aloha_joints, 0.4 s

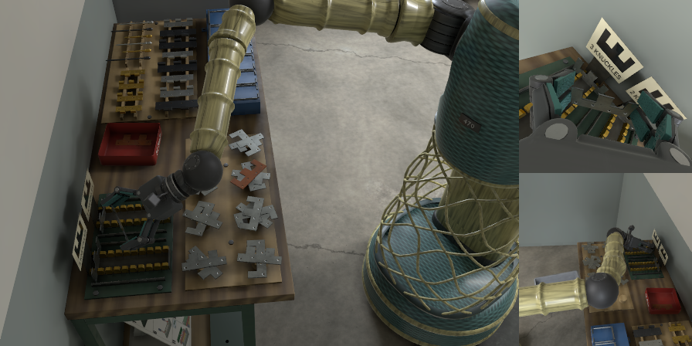R joints 103 38 64 87 36 60 70, 1035 -286 92, 82 -29 -49, -12 -93 36, 99. Torso joints 559. Camera 1198 470 1038, -40 -54 -74, -80 60 -1
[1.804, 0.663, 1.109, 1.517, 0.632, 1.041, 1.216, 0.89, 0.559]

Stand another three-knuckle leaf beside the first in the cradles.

[1.667, 0.513, 1.215, 1.280, 0.538, 1.180, 1.652, 0.80, 0.560]
